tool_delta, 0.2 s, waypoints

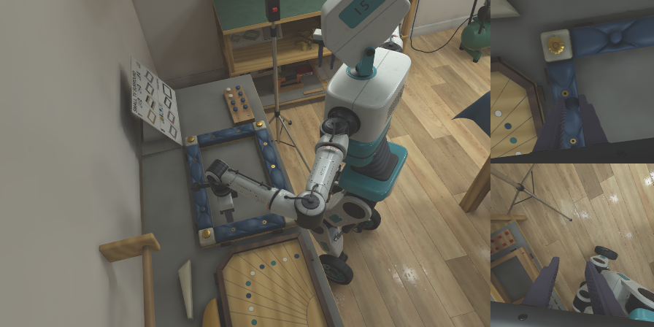R 274 1064 1460, -1 100 0, 92 1 -39, 44. L -173 1131 707, 0 100 1, -21 -1 98, 22. Base. Camera 1242, -8 76 64, 99 10 0

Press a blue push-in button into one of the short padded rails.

R500500500 L502495501501500500478 B500500500
